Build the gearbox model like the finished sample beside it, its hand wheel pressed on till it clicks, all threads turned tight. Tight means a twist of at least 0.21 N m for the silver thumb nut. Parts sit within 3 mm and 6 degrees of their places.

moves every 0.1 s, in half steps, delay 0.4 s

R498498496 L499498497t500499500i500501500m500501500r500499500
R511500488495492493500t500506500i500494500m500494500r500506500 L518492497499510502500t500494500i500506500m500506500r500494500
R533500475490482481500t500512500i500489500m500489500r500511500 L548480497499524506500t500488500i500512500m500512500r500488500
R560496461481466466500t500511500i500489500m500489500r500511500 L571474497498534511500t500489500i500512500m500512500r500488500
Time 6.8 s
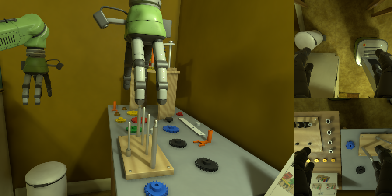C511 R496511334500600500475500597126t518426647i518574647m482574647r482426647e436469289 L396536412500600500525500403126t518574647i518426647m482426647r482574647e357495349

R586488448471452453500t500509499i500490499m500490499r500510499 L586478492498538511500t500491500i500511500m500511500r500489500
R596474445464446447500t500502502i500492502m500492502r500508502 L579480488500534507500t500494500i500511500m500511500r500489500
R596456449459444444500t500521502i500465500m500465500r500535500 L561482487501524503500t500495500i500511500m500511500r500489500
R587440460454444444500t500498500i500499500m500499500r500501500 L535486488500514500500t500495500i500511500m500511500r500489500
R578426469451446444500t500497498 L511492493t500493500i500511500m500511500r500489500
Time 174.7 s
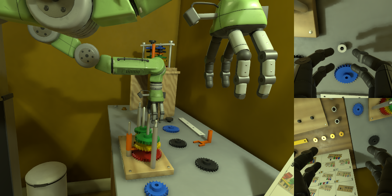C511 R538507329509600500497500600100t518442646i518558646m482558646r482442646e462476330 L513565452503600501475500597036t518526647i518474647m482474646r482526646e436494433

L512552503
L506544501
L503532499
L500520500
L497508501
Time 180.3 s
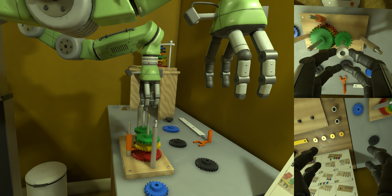C511 R538507329509600500497500600100t518442646i518558646m482558646r482442646e462476330 L503537407503600501475500597020t518517648i518481647m482491644r482510644e426487423

L497550501m500501500r500499500
L497540501t500490496i500513496m500502499r500498499
L497528501t500492497i500511497m500501500r500499500
L497518501t500493497i500510497m500499500r500501500
L498508499
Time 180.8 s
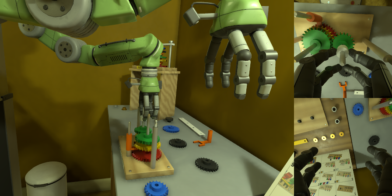C511 R538507329509600500497500600100t518442646i518558646m482558646r482442646e462476330 L502549407503600501475500597020t518517647i518481647m482491644r482510644e425490423

hold
Lt500491497i500512496m500501500r500499500
Lt500490497i500514496m500503499r500497499
Lt500492498i500511497
L497500501t500497499i500504499m500500499r500500499
Lt500501500i500499500m500497501r500503501
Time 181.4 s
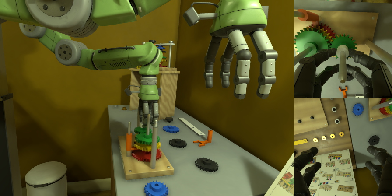C511 R538507329509600500497500600100t518442646i518558646m482558646r482442646e462476330 L503554407504600501475500597020t518517647i518481647m482491644r482510644e425492423

L497498501t500501500i500498500m500496501r500504501
L497492501t500502500i500498500m500496501r500504501
L497468501t500503499i500498499m500496500r500504500
L497438501t500506500i500495500m500492501r500508501
L498410499t500507500i500494500m500489502r500511502
L500396504t500505500i500497500m500489502r500510502
L505406531500502504500r500508502e524468502
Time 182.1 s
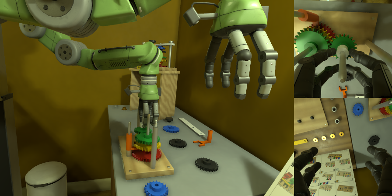C511 R538507329509600500497500600100t518442646i518558646m482558646r482442646e462476330 L502553407503600501475500597025t518519647i518478647m482489644r482512644e425491423

Re502502501 L511428562498504511500m500495501e533468507
L516468588497504512500
L519502603497504512500
L513522609497506512500
L505522611498508511500
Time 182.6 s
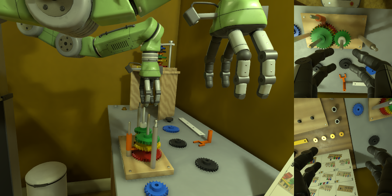C511 R538507328509600500497500600100t518442646i518558646m482558646r482442646e462476330 L503530411502600500476500597036t518526647i518474647m482476646r482524646e429482424

L490516610500508504500
L477508607502506501500
L464500606503506499500
L458496605502508497500
L454492603503508495500
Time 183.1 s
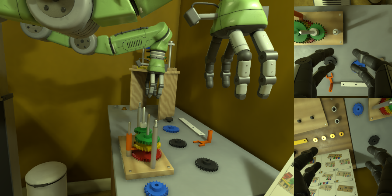C511 R538507329509600500497500600100t518442646i518558646m482558646r482442646e462476330 L507531436491600497481501598037t518526647i518474647m482475647r482525647e436481429

L451488601504506493500e481516521
L446486598502506492500
L444484597502508492500
L442480596503508490500
L439480594503506490500
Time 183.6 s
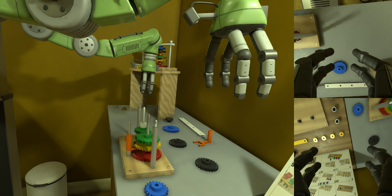C511 R538506329509600500497500600100t518442646i518558646m482558646r482442646e462476330 L497531468494600498488501599037t518526647i518474647m482475647r482525647e432485437

L438480591501506491500
L438480591502508489500e489492531
L440482592502508489500
L439484594502506489500
L439490594502506489500
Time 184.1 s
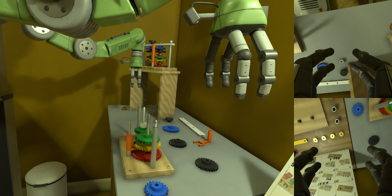C511 R538507329509600500497500600100t518442646i518558646m482558646r482442646e462476330 L483527491502600499494501600037t518526647i518474647m482475647r482525647e427486442

L442498593502506489500
L445510595503508488500
L450524594503508488500
L461544588502506489500
L475562580502506489500
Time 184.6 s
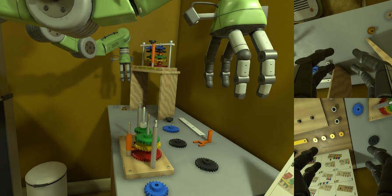C511 R538507329509600500497500600100t518442646i518558646m482558646r482442646e462476330 L467523517512599498501502600037t518526647i518474647m482475647r482525647e425484454

L490582566502504492500
L503594548503502495500
L514596529503502495500
L522590515
L523574504
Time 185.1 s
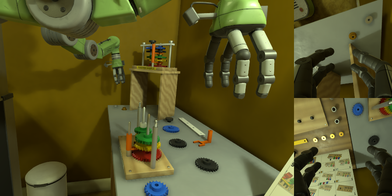C511 R538506329509600500497500600100t518442646i518558646m482558646r482442646e462476330 L456534543523597496508502600037t518526647i518474647m482475647r482525647e422487473

L522558499
L516540496
L509524496
L506514497
L503510495
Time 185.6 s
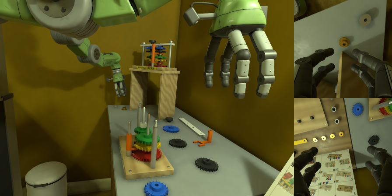C511 R538506329509600500497500600100t518442646i518558646m482558646r482442646e462476330 L459556550526597496510501599037t518526647i518474647m482475647r482525647e423490478

L502504497
hold
hold
hold
hold
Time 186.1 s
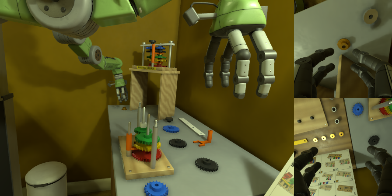C511 R538506329509600500497500600100t518442646i518558646m482558646r482442646e462476330 L462563550526597497510500600037t518526647i518474647m482475647r482525647e425491478

hold
L499496495
hold
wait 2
L513520498
L526542499
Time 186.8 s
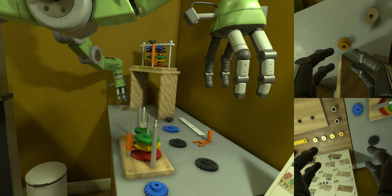C511 R538506329509600500497500600100t518442646i518558646m482558646r482442646e462476330 L462563549526597497510500600037t518526647i518474647m482475647r482525647e425491478

L523550500
L513542501
L505532499
L501520498
L498510496
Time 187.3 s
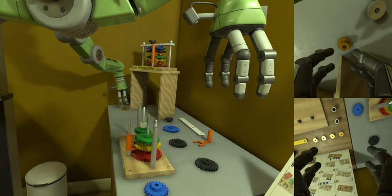C511 R538506329509600500497500600100t518442646i518558646m482558646r482442646e462476330 L466569550526597497510501600037t518526647i518474647m482475647r482525647e426491479

hold
L499496497
hold
hold
hold
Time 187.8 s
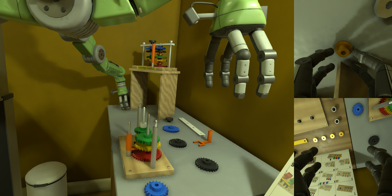C511 R538506329509600500497500600100t518442646i518558646m482558646r482442646e462476330 L467576550526597497510501600037t518526647i518474647m482475647r482525647e428490482

Lt500494500i500506500m500505500r500494500
Lt500488500i500512500m500511500r500489500
Lt500496499i500505499m500504499r500495499
Lt500493498i500511497m500511497r500489497
Lt500491496i500514494m500513495r500487494
Li500514495m500513496r500487495
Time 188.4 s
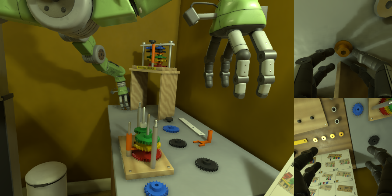C511 R538506329509600500497500600100t518442646i518558646m482558646r482442646e462476330 L467576550526597497510500600031t518523647i518476647m482477647r482523647e428490482

Lt500489497i500514495m500509497r500491497
Lt500491497i500512496m500502500r500498500
Lt500490497i500514495m500503499r500498500
Lt500492497i500512496r500499500
L500494500t500494498i500510497m500501500r500502501
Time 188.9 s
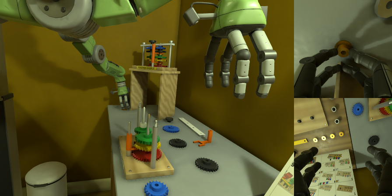C511 R538506329509600500497500600100t518442646i518558646m482558646r482442646e462476330 L467576550525597497510500600019t518518646i518483646m482491643r482506642e428490482

L498488499
L487472499t500493497i500511496m500503499r500501500
L475454499t500492497i500513496m500505498r500498499
L458432501t500495498i500508497m500499500r500502501
L450412499t500494498i500510497m500499500r500501501
L459402483499502502500t500493498i500511496m500501500r500499500
